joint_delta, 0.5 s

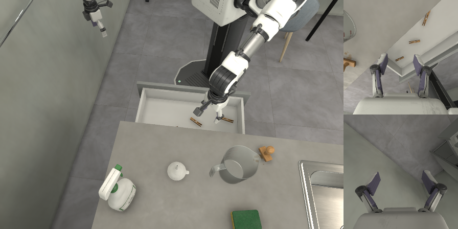R joints 125 0 68 0 -57 0, 679 -247 377, 0 0 -100, 0 100 0, 96. L joints 140 33 79 -28 -59 -7, 581 503 417, 1 -1 -100, 1 -100 1, 62. Torso joints 662. Camera 959 728 1159, -30 -38 -88, -79 62 0

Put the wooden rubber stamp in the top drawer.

R499500499499500500500 L532646419383422425500
